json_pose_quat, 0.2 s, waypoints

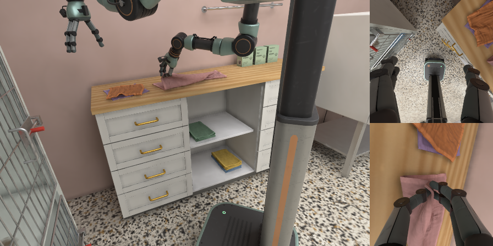R 566 -339 969, 59 -21 -78, 68 -39 62, 0, tips 0 -7 146, 12 4 147, -12 5 147. L 640 92 1182, 0 0 -100, 0 -100 0, 126, tips 0 75 145, 12 -74 147, -12 -74 147. Camera -54 730 1249, 39 -81 -44, -91 -40 -7
{"right": {"position": [0.566, -0.339, 0.969], "rotation": [0.257, 0.806, 0.490, 0.212], "gripper": 0.000, "thumb": [0.000, -0.007, 0.146], "index": [0.012, 0.004, 0.147], "middle": [-0.012, 0.005, 0.147]}, "left": {"position": [0.640, 0.092, 1.182], "rotation": [0.001, -1.000, 0.000, 0.001], "gripper": 0.126, "thumb": [0.000, 0.075, 0.145], "index": [0.012, -0.074, 0.147], "middle": [-0.012, -0.074, 0.147]}}

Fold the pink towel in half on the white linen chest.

{"right": {"position": [0.597, -0.356, 0.966], "rotation": [0.272, 0.819, 0.461, 0.205], "thumb": [0.000, 0.024, 0.126], "index": [0.012, -0.022, 0.133], "middle": [-0.012, -0.020, 0.133]}, "left": {"rotation": [0.000, -1.000, 0.000, 0.000]}}
